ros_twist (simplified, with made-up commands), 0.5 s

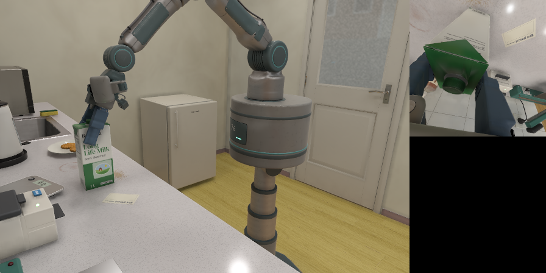R 742 180 154, 41 12 -91, -28 96 0, 73. Camera 731 1018 400, -37 -89 -29, -93 38 1

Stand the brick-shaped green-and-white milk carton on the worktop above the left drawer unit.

twist: {linear: {x: 0.000, y: 0.000, z: 0.000}, angular: {x: 0.00, y: 0.00, z: 0.00}}
gripper: {position: 0.063}
